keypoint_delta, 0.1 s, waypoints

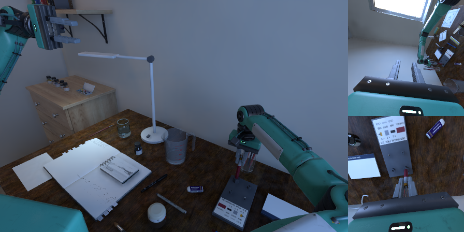R 268 520 578, 0 100 0, -84 0 55, 13. L -272 49 557, 93 9 -35, -8 100 4, 32. Base. Camera 650, 0 48 88, 100 -1 0

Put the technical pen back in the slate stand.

R500508499489500507510500493 L499500500501500500501500501 B500500500
